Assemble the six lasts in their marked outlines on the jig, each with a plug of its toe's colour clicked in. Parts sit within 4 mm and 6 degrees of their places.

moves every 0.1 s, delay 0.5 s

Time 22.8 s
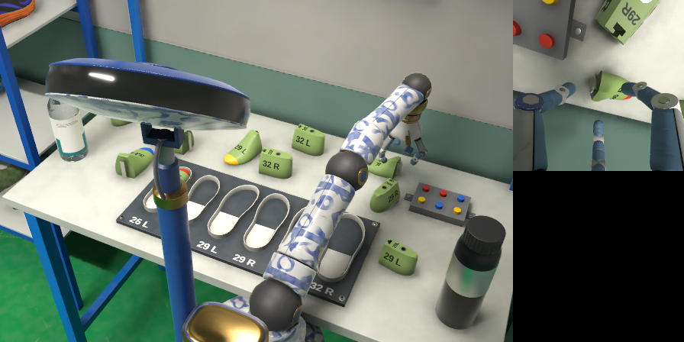C541 R600765579501598518418491556077t500454647i540523646m460523646e551719505

R500513499t500504500i495497500m505497500
R500509500t500502500i498499500m501499500
R500504500t500505500i494497500m506496500
Rt500499500i501501500m499501500
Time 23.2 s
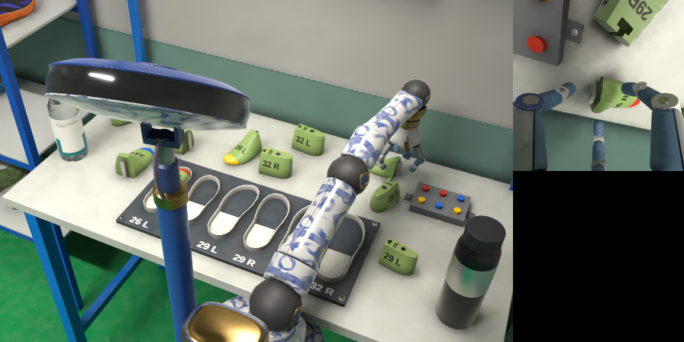C541 R601773580500599514419492558077t500454647i540523646m460523646e553725507

Rt500499500
Rt500503500i498499500m502499500
Rt500510500i492495500m508495500
Rt500512500i490494500m510494500
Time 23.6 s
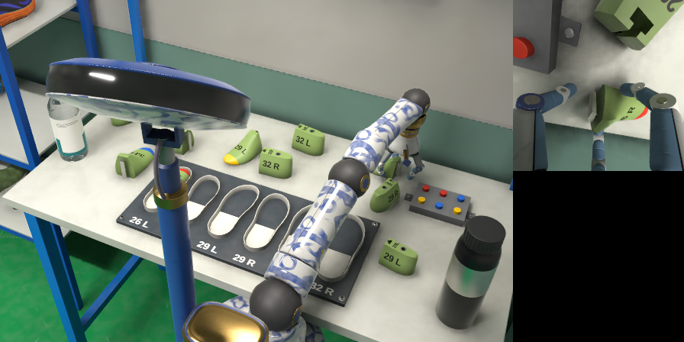C541 R601779580498599512419491558071t500456647i538522646m462522646e553727508

Rt500512500i497498500m503498500
Rt500500499i497499499m503499499
Rt500502498i490496497m510496497
Rt500507496i482491494m518491494
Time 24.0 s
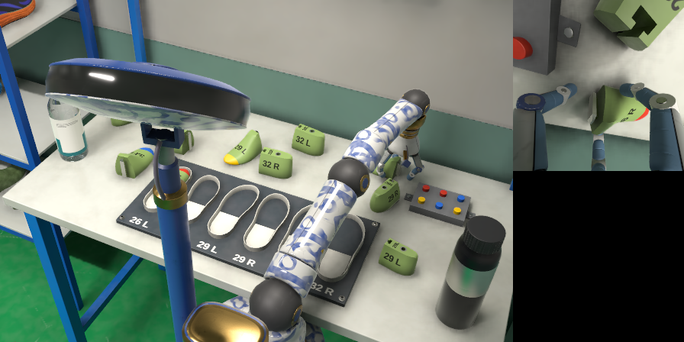C541 R601780580498599512419491558071t500456647i537522646m463522646e553727508

Rt500512496i478489493m522490493
Ri479491493
hold
Rt500504499
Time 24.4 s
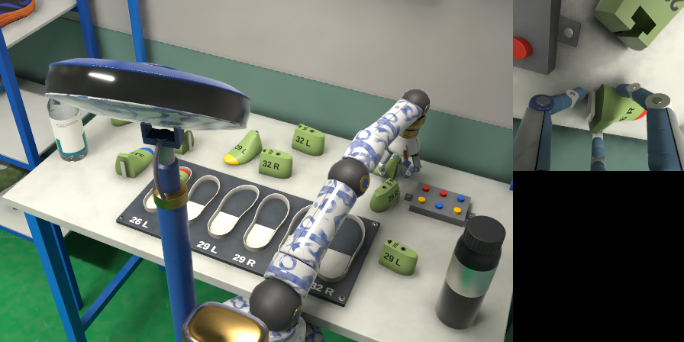C541 R601780580498599512419491558057t500469647i534518647m465518647e553727508

hold
hold
R499493499501501499500
R496484499i479494493
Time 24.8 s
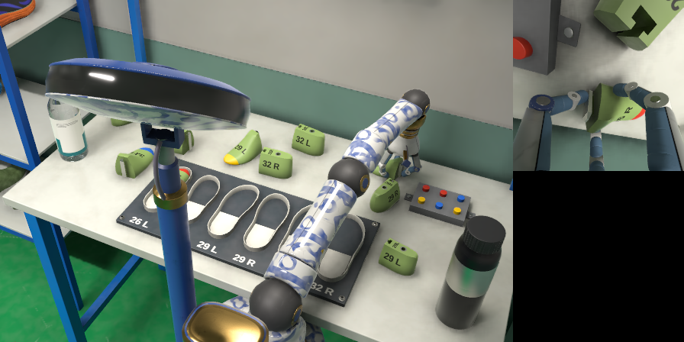C541 R601780580498599512419491558048t500475643i533513646m467513646e553727508

R486469497500503500500
R475459494499507501500
R459459490499512501500
R446468487499515501500e450446484
